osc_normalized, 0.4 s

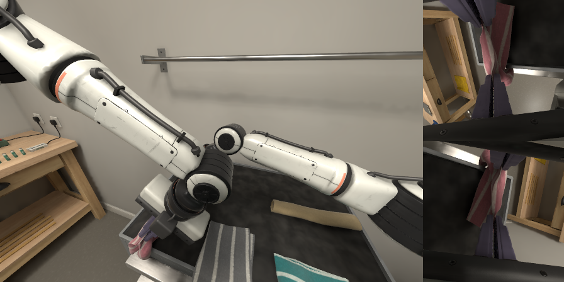R 415 212 1054, -9 61 -79, 6 80 60, 4. L 306 221 1052, -2 60 -80, -7 -80 -60, 3. Base. Head 15 28. Camera 158 24 1399, 85 23 -47, 26 -97 0

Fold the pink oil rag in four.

[-0.011, -0.104, -0.078, 0.027, -0.006, 0.001, 0.94, -0.006, -0.109, -0.076, 0.040, -0.004, 0.000, 0.94, 0.000, 0.000, 0.000, 0.000, 0.000]
